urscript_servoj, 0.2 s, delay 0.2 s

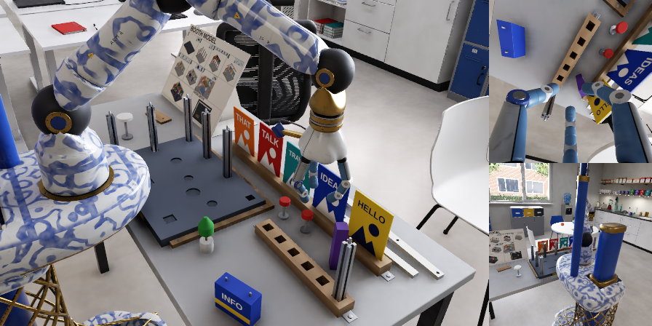R joints 20 40 -37 83 26 66 -63, 441 -364 220, 2 1 -100, 100 1 2, 42, tips 0 -29 147, 25 14 146, -25 14 146. Torso joints 575. Base. Camera -68 -880 735, 46 71 -54, 84 -54 2
servoj([0.3551, 0.6934, -0.6457, 1.4506, 0.4593, 1.1446, -1.0941])
rq_move(180)
set_thumb([0.000, -0.029, 0.147])
set_index([0.025, 0.014, 0.146])
set_middle([-0.025, 0.014, 0.146])
set_torso([0.575])
set_base([0.000, 0.000, 0.0000])

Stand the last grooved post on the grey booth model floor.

servoj([0.5727, 0.9079, -0.6363, 1.0623, 0.5108, 1.3144, -1.1554])
set_index([0.026, 0.014, 0.146])
set_middle([-0.026, 0.014, 0.147])
